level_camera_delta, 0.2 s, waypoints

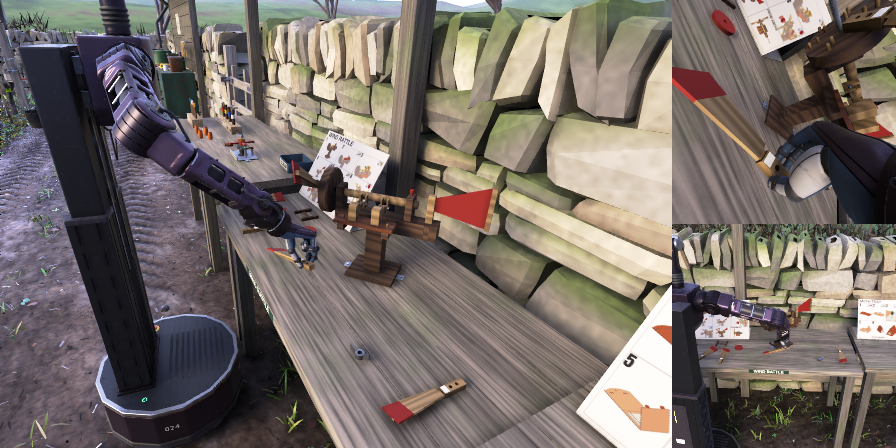R -63 505 806, 24 94 -23, 74 -3 67, 12, tips 13 25 104, 20 50 105, 4 50 105, -8 34 49, -18 34 44. Base. Camera 617, 1 44 90, 100 -3 0

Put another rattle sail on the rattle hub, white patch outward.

R499478524494481494488t503524490i498487495m500488494r500501499l500500500 B500500500
